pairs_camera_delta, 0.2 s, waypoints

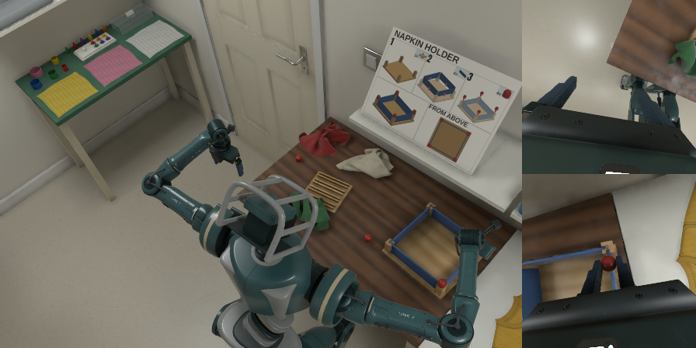R 729 241 1601, 50 22 83, 65 53 -54, 26. L -125 -28 1850, 14 61 78, 80 40 -45, 110. Base. Camera 2369, -14 -61 -78

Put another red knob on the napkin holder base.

R: position x=+6 y=-4 z=+2 grip=-25
